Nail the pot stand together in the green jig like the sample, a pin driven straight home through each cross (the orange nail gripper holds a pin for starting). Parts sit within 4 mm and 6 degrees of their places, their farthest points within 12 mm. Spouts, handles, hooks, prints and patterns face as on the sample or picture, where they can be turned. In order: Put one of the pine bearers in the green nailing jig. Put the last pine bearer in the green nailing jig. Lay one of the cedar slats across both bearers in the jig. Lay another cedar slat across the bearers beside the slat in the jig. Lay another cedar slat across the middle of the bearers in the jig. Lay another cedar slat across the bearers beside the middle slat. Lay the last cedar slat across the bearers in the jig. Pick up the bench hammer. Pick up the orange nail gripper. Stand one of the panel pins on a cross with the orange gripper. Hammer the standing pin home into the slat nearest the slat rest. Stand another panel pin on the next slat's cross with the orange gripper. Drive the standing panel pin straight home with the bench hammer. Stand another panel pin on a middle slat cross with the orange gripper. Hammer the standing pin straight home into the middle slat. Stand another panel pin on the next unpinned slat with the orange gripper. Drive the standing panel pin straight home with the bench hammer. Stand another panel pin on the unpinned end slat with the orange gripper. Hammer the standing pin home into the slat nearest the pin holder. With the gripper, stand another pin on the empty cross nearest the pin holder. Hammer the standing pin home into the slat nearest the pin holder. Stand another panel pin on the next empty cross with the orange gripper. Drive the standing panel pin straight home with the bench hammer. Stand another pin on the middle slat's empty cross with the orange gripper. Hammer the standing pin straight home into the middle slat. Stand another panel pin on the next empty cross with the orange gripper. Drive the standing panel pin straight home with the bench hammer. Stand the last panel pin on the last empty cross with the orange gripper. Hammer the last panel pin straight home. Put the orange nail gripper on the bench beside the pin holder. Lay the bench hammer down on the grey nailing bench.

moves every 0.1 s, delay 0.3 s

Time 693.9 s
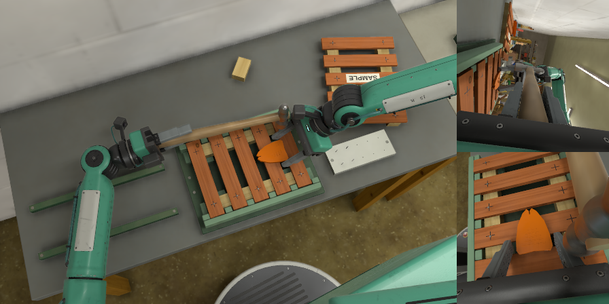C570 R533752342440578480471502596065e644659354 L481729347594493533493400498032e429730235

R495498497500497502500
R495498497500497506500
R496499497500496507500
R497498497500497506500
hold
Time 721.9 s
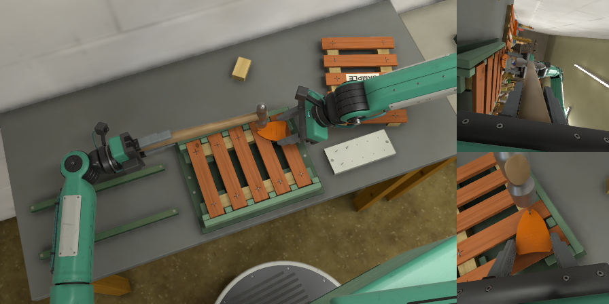C570 R533752355437578502503500600054e646658354 L470729344594493533493400499032e426728233

hold
R504498499
hold
L501497498
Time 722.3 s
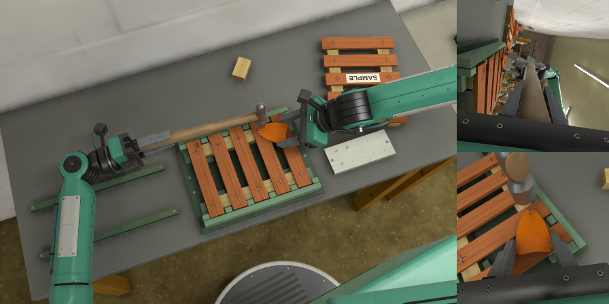C570 R533751354436577507510500600055e650664351 L470729344594493533493400499032e426728232

R504499498500501499500
R504499496500506499500
R504499495499510500500
R506499498499503500500
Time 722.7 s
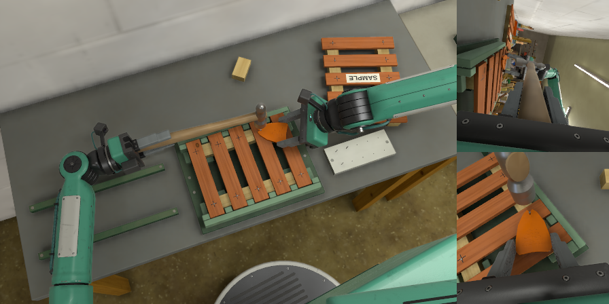C570 R534751354436577507510500600055e651664351 L470729344594493533493400499032e426728232

R507499502500492499500
R508499505500486499500
R509499505500487499500e490474508
R508499500500498499500
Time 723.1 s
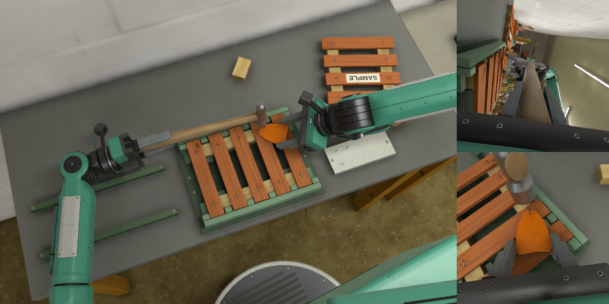C570 R534751354436577509514501599055e652668349 L470729344594493533493400499032e426728232

R508499495501509498500
R509499495501509499500
R509500498500504499500
hold
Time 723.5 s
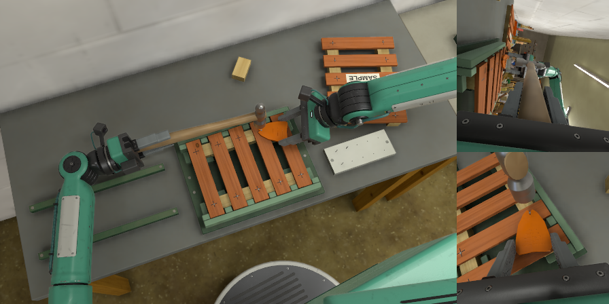C570 R534751355436576502504500600055e650660352 L469729344594493533493400499032e426728232

R508500499
R508500498499502498500
R508500496499506498500
R509501494499510498500
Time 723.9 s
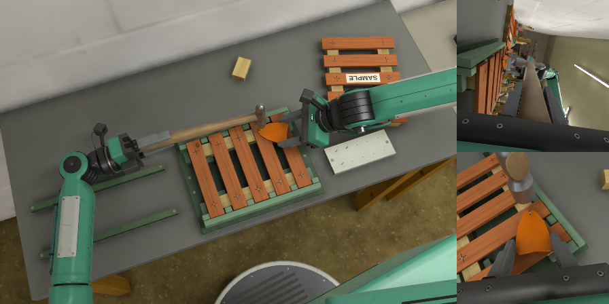C570 R534751354435576506510500600055e652665349 L469729344594493533493400499032e426728232

R510501497499503498500
R512501502499492498500e496479506
R513501505499486498500e489467511
R513500505500487497500e490471509
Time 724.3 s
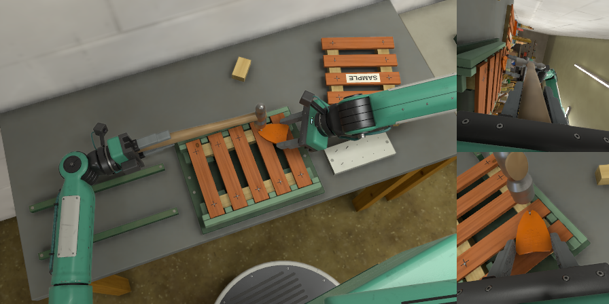C570 R534751353436576511518501598055e654668348 L470729344594493533493400499032e426728232

R513500500500498497500
R513500495500509497500
R513501495500510498500
hold
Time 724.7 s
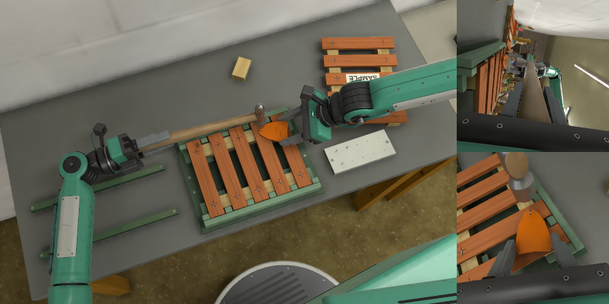C570 R534751355435576499500502600055e650660351 L469729344594493533493400499032e425728232

hold
hold
R512501495500506496500
R513501493500510496500
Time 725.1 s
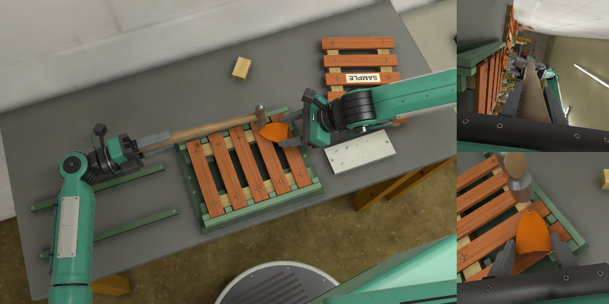C570 R534751354434575505510501600055e653665349 L469729344594493533493400499032e426728232

R514501496499503497500
R516502501498493497500
R517502505499487496500
R517501506500487496500e493475507
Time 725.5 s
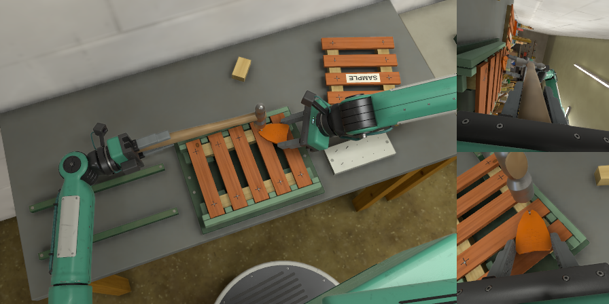C570 R534751353435575511517501599055e655668347 L469729344594493533493400499032e426728232

R515501501500497497500e501492500
R513501495500508497500e508508494
R513501494500509497500
hold
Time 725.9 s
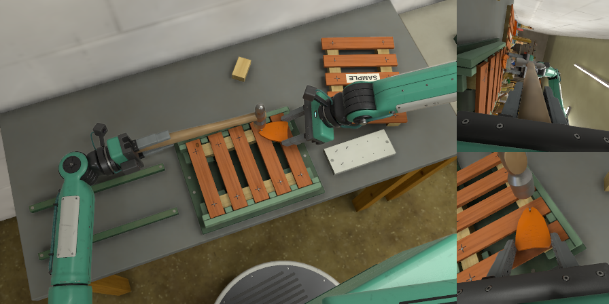C570 R536751355435576500501501600055e653661350 L469729344594493533493400499032e426728232

R512501497499501497500
R512501498499501497500
hold
hold
R509501498
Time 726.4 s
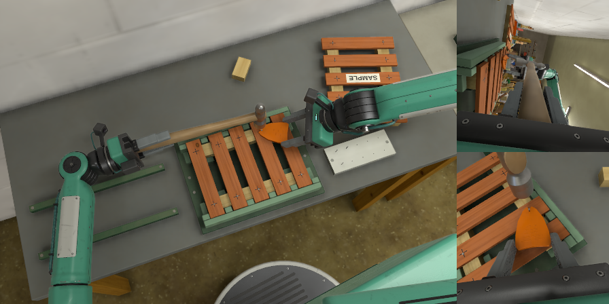C570 R536751354435575506510501600055e655665348 L469729344594493533493400499032e426728232

R507501499
R505501499
R504501499499499498500
R504501502500494498500
R505501504500489498500e488481509
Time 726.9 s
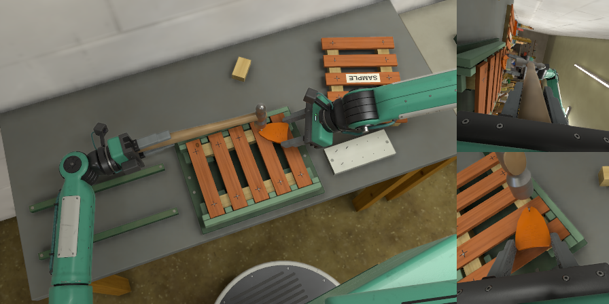C570 R536751354435576506510501599055e655665348 L470729344594493533493400499032e426728232

R505501506500486498500e489484508
R504501508500485498500e493494505
R504500508500484498500e495507502
R503500508500484499500
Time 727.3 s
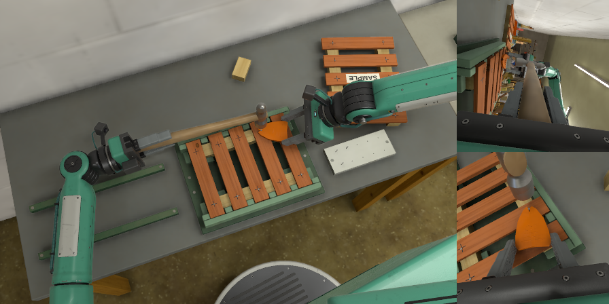C570 R536751356435576498499502600055e652661350 L470729344594493532493400499032e426728232

R503500507501485499500
R503500507501485499500
R502500507500486499500
R502499506500487499500
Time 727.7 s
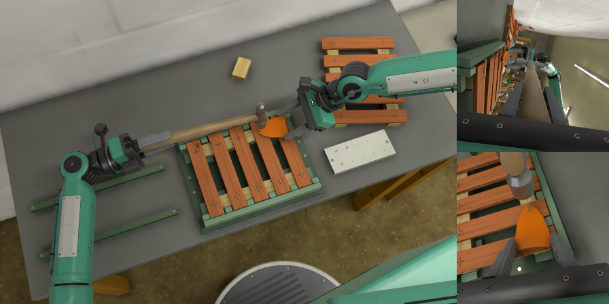C570 R535751359438576483476502597055e650662351 L470729344594493533493400499032e426728232

R503499504501492499500
hold
R500499499500499500500
hold
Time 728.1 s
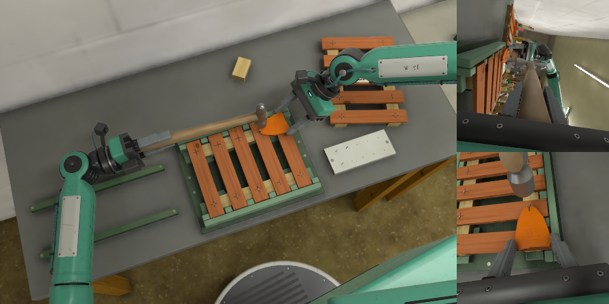C570 R535751362443577472457502590055e647666353 L470729344594493533493400499032e426728232

hold
R504498500
R507496501
R506494501
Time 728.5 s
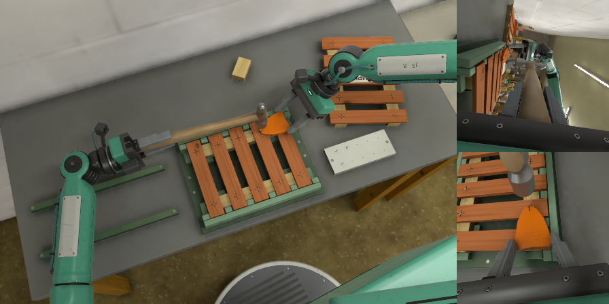C570 R536751362443577471456502590055e646666353 L470729344594493533493400499032e426728232

R502492499
R498494491500501501500
R496498482500502501500
R495501476500503501500
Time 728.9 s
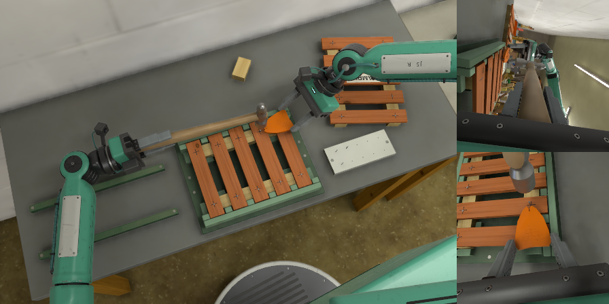C570 R538750363443577471456502590055e648666352 L470729344594493533493400499032e426728232

R494501475499503502500
R494501474499503502500
R494501474499503502500e498497502
R494501474499503501500e496497503
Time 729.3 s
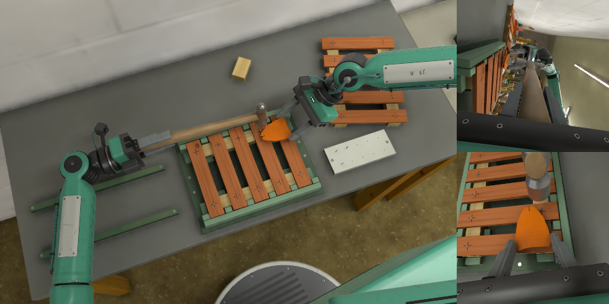C570 R536749356441576472459501591055e649665351 L470729344594493533493400499032e426728232

R494501476499503501500e495499503
R496503483500502501500
R497505490500501501510
R499503495500501500500
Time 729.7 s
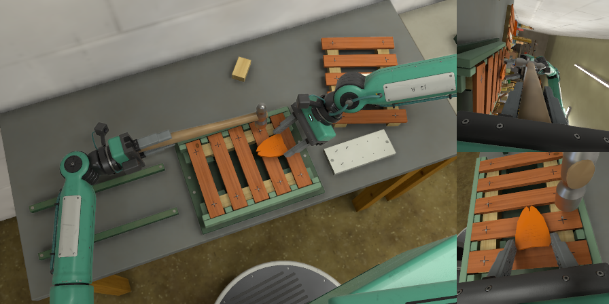C570 R533750345438574474463502593055e649664352 L470729344594493533493400499032e426728232

hold
hold
hold
hold
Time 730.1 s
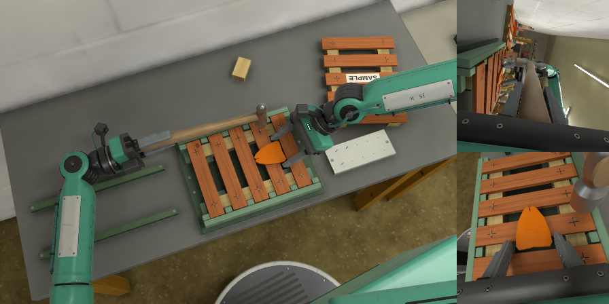C570 R532752342437574475465502594065e648665352 L470729344594493533493400499032e426728232

hold
R498499498500501503500
R496498497500502505500
hold
R499498498501501501500
hold
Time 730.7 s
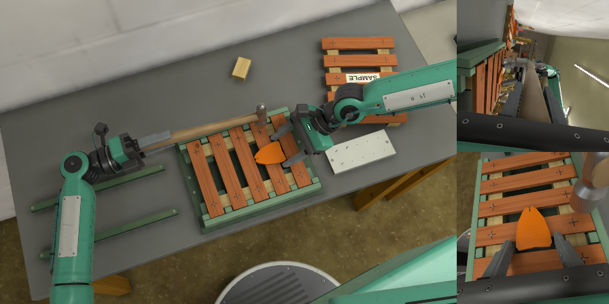C570 R532752342436573476466501594065e648665352 L470729344594493533493400499032e426728232

R500499499500500500460
R500499499500500500460
R500499499500500500460
R500499498500500500490
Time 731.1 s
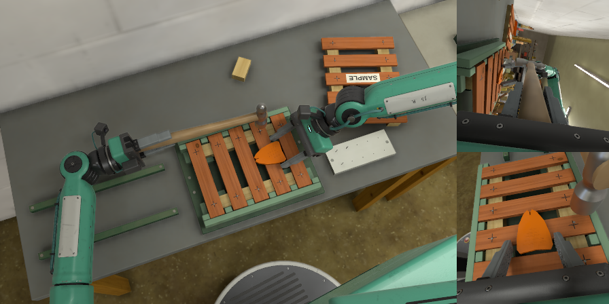C570 R531752342433571477467500594065e648665352 L470729344594493533493400499032e426728232

R500499499500500500490
R500499499500500500490
hold
hold
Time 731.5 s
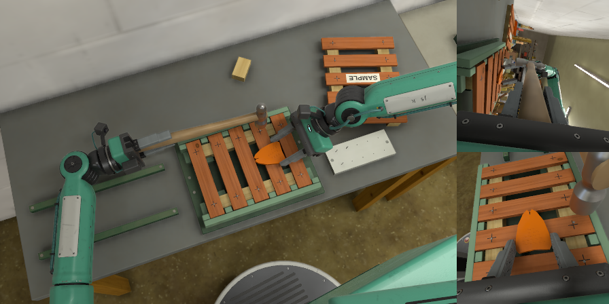C570 R531752342433571477467500594055e648666352 L470729344594493533493400499032e426728232

R501495499
R503488500
R511485507
R521489516501500498500
